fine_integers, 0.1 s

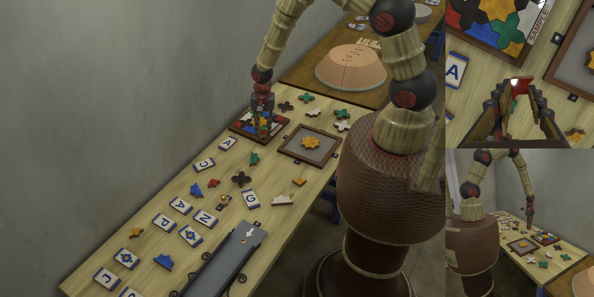R 511 -186 950, 0 1 -100, -99 -11 0, 28. Base. Camera 252 1015 1963, 26 -70 -67, -96 -28 -8
51124,-18588,95012,-23426,20924,111,2773,0,0,0

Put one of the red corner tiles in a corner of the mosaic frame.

45490,-20852,95044,-18829,25235,136,2218,3,2,1
